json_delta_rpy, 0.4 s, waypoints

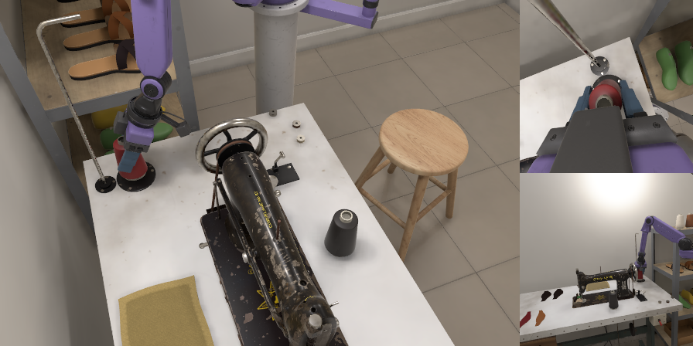R 513 -134 72, 27 -38 -88, -82 -58 0, 49. Camera 993 421 851, -56 -27 -78, -42 91 -1

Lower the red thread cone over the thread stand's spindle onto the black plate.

{"arm": {"position": {"x": -0.1, "y": 0.6, "z": -8.7}, "rotation": {"roll": 0.1, "pitch": 0.0, "yaw": 0.0}, "grip": 0.85}}
